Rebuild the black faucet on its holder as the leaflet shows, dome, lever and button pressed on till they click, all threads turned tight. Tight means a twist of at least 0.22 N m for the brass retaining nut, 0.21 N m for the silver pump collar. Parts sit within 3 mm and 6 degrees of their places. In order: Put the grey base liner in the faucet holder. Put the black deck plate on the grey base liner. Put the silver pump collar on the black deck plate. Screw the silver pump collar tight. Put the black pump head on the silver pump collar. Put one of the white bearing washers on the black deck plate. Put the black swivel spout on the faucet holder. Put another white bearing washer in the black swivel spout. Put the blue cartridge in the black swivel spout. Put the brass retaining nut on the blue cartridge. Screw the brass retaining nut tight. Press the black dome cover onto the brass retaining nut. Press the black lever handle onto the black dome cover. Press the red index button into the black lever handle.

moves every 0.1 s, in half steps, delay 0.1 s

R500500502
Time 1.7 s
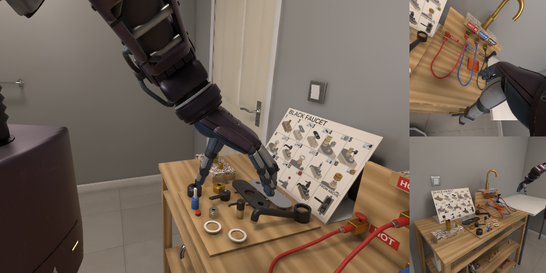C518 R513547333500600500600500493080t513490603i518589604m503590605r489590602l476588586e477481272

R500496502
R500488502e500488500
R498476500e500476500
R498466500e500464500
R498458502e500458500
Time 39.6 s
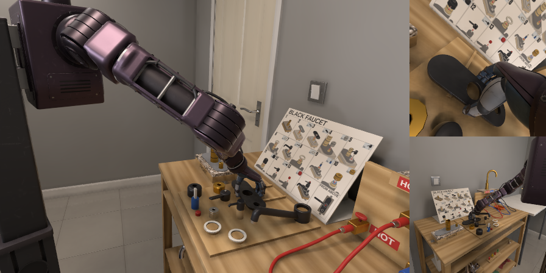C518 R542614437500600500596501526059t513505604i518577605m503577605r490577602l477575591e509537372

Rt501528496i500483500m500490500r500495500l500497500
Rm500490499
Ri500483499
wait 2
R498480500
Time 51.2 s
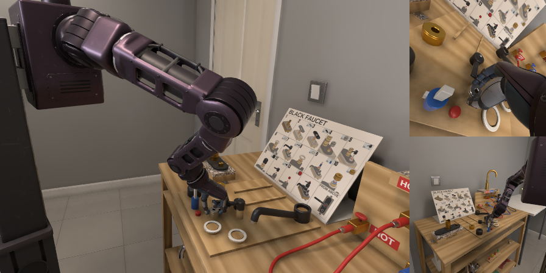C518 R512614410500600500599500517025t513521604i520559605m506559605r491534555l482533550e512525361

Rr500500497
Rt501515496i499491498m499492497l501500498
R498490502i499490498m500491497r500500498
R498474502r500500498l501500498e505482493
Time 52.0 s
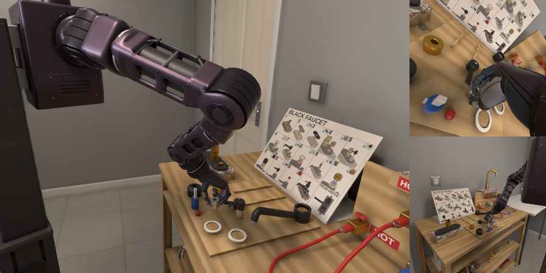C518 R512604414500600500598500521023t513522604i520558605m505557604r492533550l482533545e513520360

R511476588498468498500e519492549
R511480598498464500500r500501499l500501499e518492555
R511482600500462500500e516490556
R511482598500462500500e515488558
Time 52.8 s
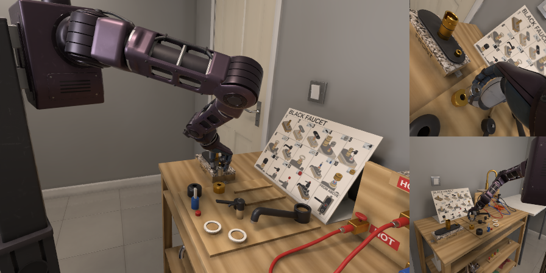C518 R518596453501600498575500566023t512522604i520558605m505558605r492535548l482535543e520515385

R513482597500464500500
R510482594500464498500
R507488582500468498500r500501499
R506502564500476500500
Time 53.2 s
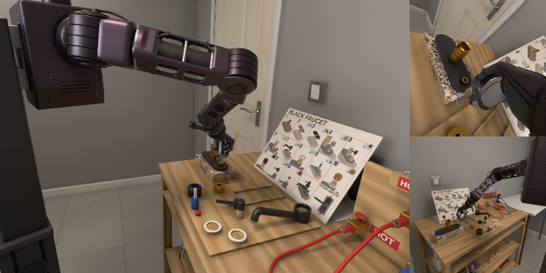C518 R521593472502600498556500583022t512523604i520558605m505558605r492535547l481535543e520511399

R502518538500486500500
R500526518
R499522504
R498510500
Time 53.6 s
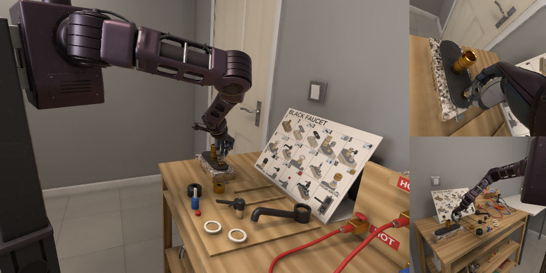C518 R522598477502600498551501586022t512523604i520558605m505558605r492536547l481535543e518513404

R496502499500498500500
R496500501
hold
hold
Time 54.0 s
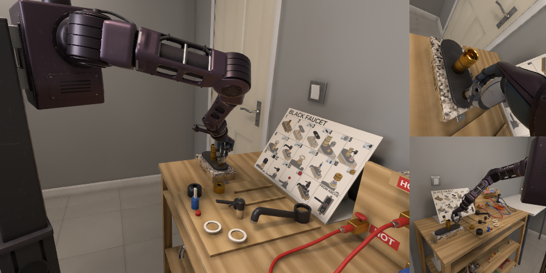C518 R521598477502600498550501587022t512523604i520558605m505558605r492536547l481535543e518514404

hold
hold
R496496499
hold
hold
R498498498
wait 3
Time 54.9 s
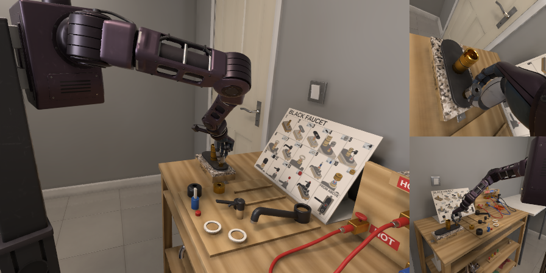C518 R521598477502600498550501587022t512523604i520558605m505558605r492536547l481535543e518514404

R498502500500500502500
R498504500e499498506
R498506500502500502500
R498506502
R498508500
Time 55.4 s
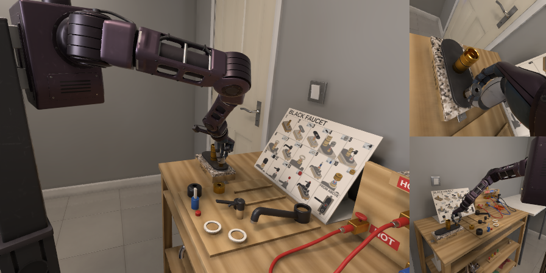C518 R521599477501600499550500587022t512523604i520558605m505558605r492536547l481535543e518514404

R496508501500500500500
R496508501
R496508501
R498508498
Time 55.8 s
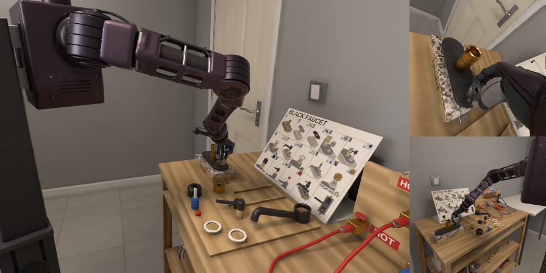C518 R521601477501600499550501587022t513523604i520558605m505558605r492536547l481535543e517516404

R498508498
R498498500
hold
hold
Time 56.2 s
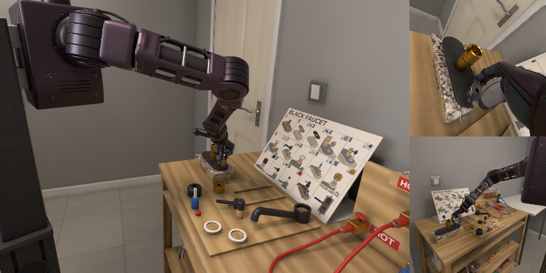C518 R521602477500600499550500587022t513523604i520558605m505558605r492536547l481535543e517516404

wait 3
Rt500512497i499493498m500494498
R498500498t500504499i499498499m500498499
Rt500499500i500501500m500501500
Rt500497500i500503500m500503500
Rt500495500i500505500m500505500
Rt500489500i500510500m500510500r500499503l501498502
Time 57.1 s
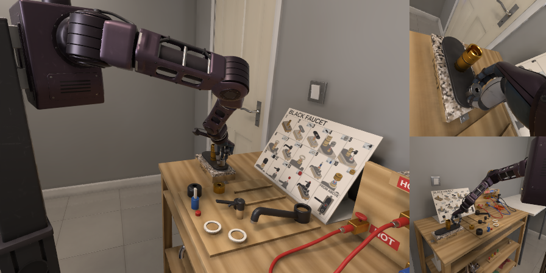C518 R521602477501600499550500587027t512520604i520560605m505560605r492536547l481535543e517516404

R496498501t500491500i500508500m500507500l501498503
Ri500504500r500498506l500498505
Rr500499504l500499504
hold
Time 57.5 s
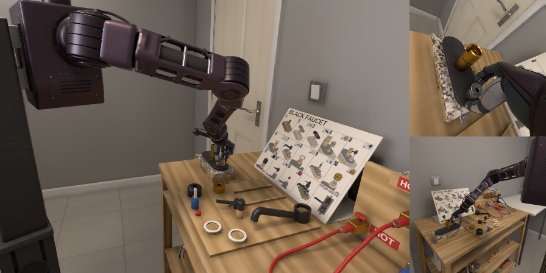C518 R521602477501600499550501587044t512511604i520568605m505568605r492534551l482533547e517516404

R498498502r500500502
R508500517l501500502
R515502534502502500500r500500502
R508502535l500500501
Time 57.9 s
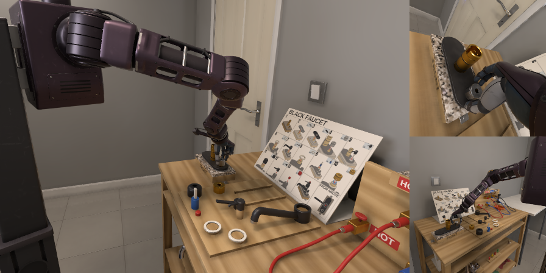C518 R523602479501600499550500587044t512511604i520568605m505568605r492534554l482532549e517516407

R494500530
R494500528t502509500r500500501
R502500530t503512500
R516500525t501514500
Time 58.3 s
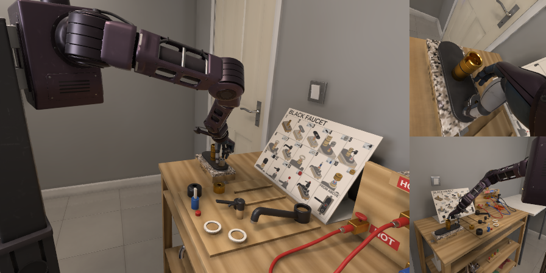C518 R522602484500600500551500586054t514502604i520568605m505568605r492534555l482532550e515517412

R526498515t498515500
R529498500t495513500
R528498486t493508499
R519500475t493503500
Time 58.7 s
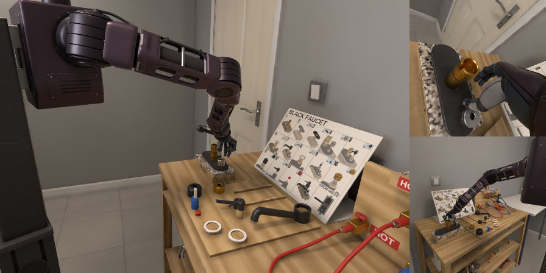C518 R527602487500600500551500586037t517518604i520568605m505568605r492534555l482532550e515516413

R508502472t493497500
R494502473t494493501
R482502475t496489501e508498478
R474502483t499487501
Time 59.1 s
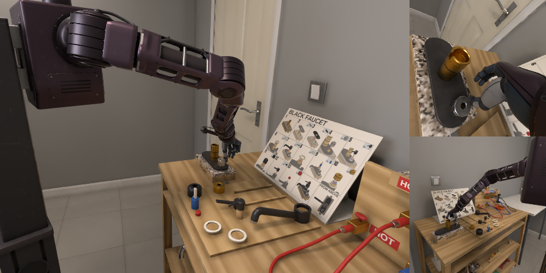C518 R528602482501600500551500586032t507523603i520568605m505568605r492534555l482532550e516516409

R467502497t503485501
R465500510t507487501
R470498521t511490501
R480498529t514497501
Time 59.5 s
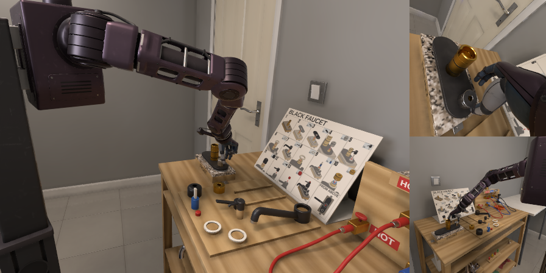C518 R524602482501600500551500586050t502505603i520568605m505568605r492534555l482532550e516517409

R495498532t515504501
R510498528t512510501
R524500517500500500500t505511500
R527500500t500510500
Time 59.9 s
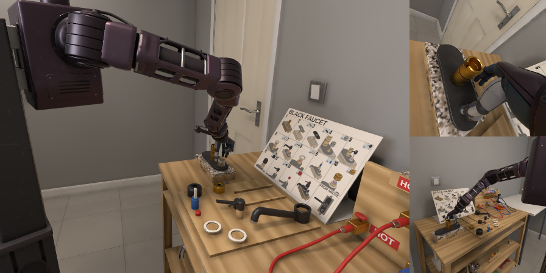C518 R525602488500600500550500586049t521506604i520568605m505568605r492534555l482532550e514517414

R526498486t498508500
R519498475t495505500
R510500469t492500500
R497502468t490494501
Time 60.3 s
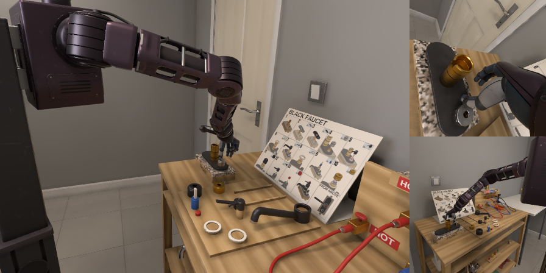C518 R528601486500600500551500586035t525520603i520568605m505568605r492534555l482532550e515516411

R487504470t488489502
R477506476t487482502e503502487
R466506487t486476502
R465506499t490470502
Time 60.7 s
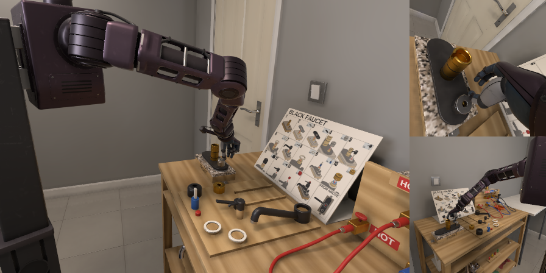C518 R527601483501600500551499586024t512532601i520568605m505568605r492534555l482532550e516516409

R467506509t495465502
R475506516t501464502
R481506518t509465501
R493506516t516470501
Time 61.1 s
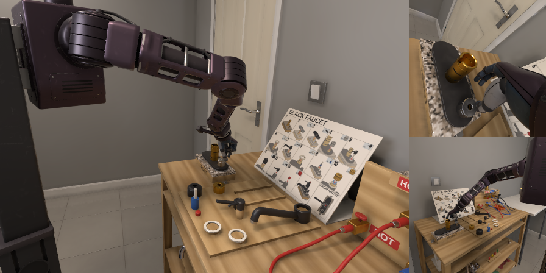C518 R525601485501600500550500586043t492512601i520568605m505568605r492534555l482532550e515516412

R503504514t524482501
R511502506t528495503
R516500497t526507503
R512500489t524514503
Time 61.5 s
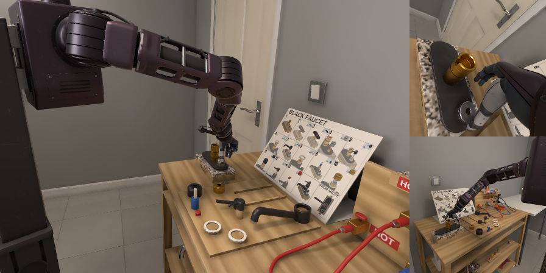C518 R527602485501600499550500587069t504486600i520568605m505568605r492534555l482532550e515516413

R503500485t519519502
R491500486t515519501
R479500490t511517500
R473502498t508514499
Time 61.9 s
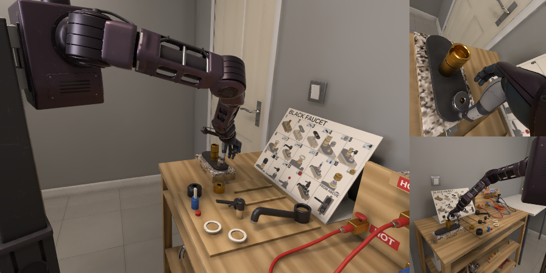C518 R528602481501600499550500587056t517499604i520568605m505568605r492534555l482532550e516516408

R467502507t507511499
R469500519t506511499
R477500527t503511500
R492500528t498510500e492498522
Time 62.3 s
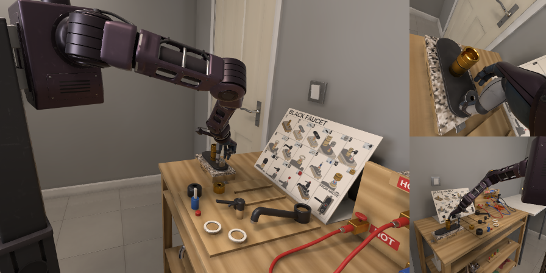C518 R523602483500600500550500587047t524508603i520568605m505568605r492534555l482532550e516518410

R501500522t495506501e493496524
R512498516t491499501
R519498510t492497501
R523498501t492496500
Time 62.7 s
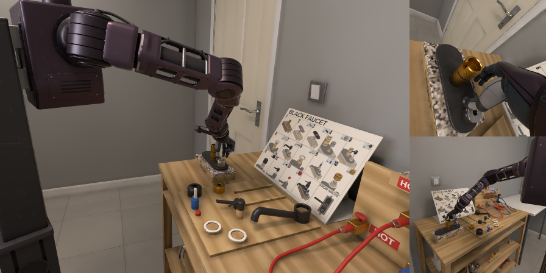C518 R524602487500600500550500586041t520514604i520568605m505568605r492534555l482532550e514517414

R526498488t490496500
R521500475t489496500
R509502467t488493500
R495504466t489490500
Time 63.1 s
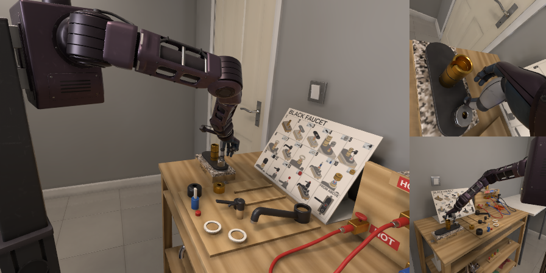C518 R529601486500600500551500586036t514519604i520568605m505568605r492534555l482532550e515516411

R482504471t494487500
R470502486t499487500
R467498501t502492500
R472500512t505496500
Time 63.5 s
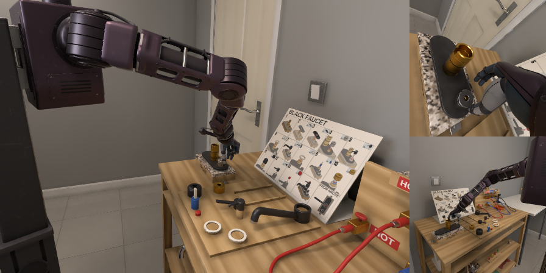C518 R526602481500600500550500586049t504506603i520568605m505568605r492534555l482532550e516517408

R480500521t507501501
R489498527t508504501
R498498529t509508501
R514498526t508512501e493494526
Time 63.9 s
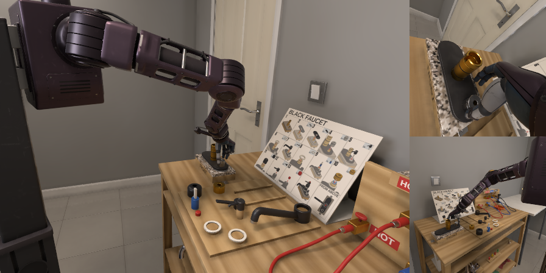C518 R522602484500600500550500586057t510499604i520568605m505568605r492534555l482532550e515518411

R524500517t503515500e496490519
R531498503t499515500
R530498489t495513500
R527500474
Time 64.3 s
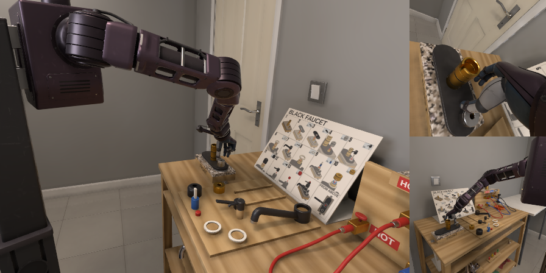C518 R526602488500600500550500586042t521513604i520568605m505568605r492534555l482532550e515516414

R520502461t491502500
R501502455t490496500
R480502455t491491500
R458502468t495488501
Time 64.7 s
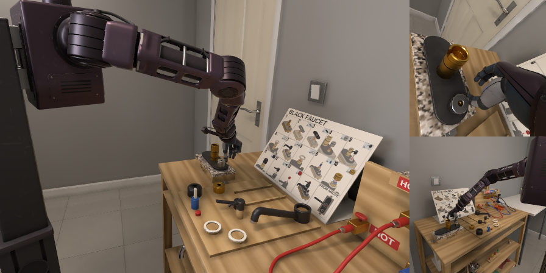C518 R529602481500600500550500586033t511522603i520568605m505568605r492534555l482532550e517516406

R452500484t499490500
R466500495t502495501
R485500499t504498500
hold
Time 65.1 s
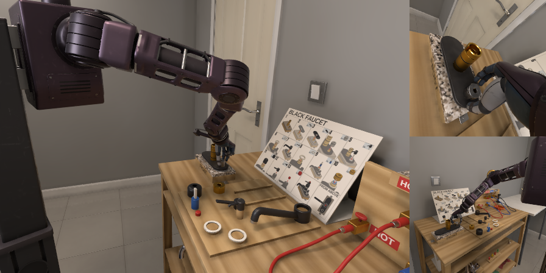C518 R522602477500600500550500586044t510511604i520568605m505568605r492534555l482532550e517518403

Rt502500500
hold
Rt500512500i500488500m500489500
hold
